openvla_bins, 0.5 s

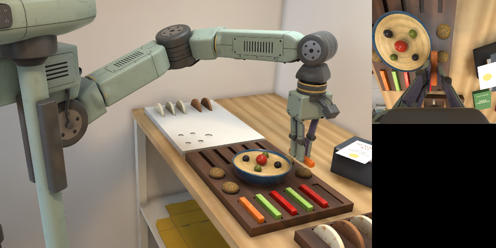R 276 64 958, -2 92 38, 93 -12 35, 14. Base. Camera 517, 2 -93 -38

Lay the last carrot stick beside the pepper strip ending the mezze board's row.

164 172 97 128 128 128 24 128 128 128
